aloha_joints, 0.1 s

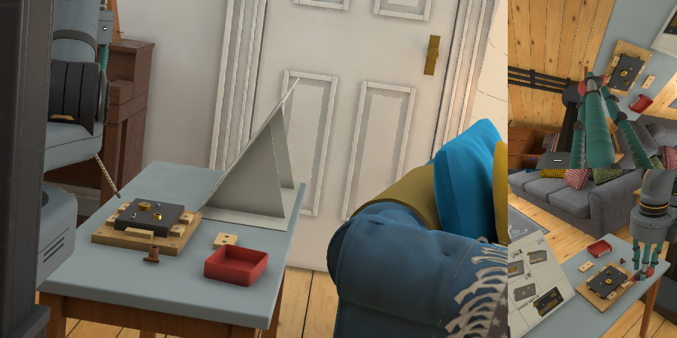R joints 16 -31 36 67 -27 92 -72, 627 74 209, -1 0 -100, 86 -50 -1, 37. Torso joints 676. Camera -883 -416 529, 97 9 -24, 13 -98 12
[0.273, -0.541, 0.635, 1.170, -0.471, 1.601, -1.252, 0.29, 0.676]

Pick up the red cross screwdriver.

[0.283, -0.549, 0.640, 1.188, -0.461, 1.575, -1.243, 0.22, 0.676]
